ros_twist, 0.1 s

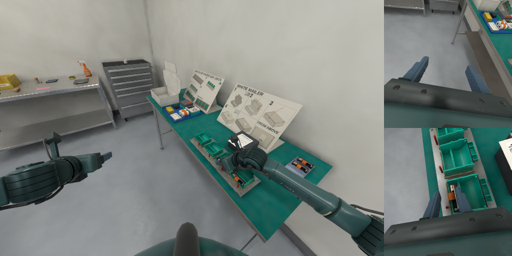R 516 -156 53, 58 32 -75, 49 -87 0, 33. L 434 335 191, 80 16 -58, 19 -98 -1, 83. Base. Camera 117 -2 545, 81 -2 -59, -3 -100 0

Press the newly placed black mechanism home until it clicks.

right_twist: {linear: {x: 0.011, y: -0.024, z: -0.018}, angular: {x: 0.00, y: 0.00, z: 0.00}}
right_gripper: {position: 0.033}
left_twist: {linear: {x: 0.000, y: 0.000, z: 0.000}, angular: {x: 0.00, y: 0.00, z: 0.00}}
left_gripper: {position: 0.083}
cmd_vel: {linear: {x: 0.000, y: 0.000}, angular: {z: 0.00}}
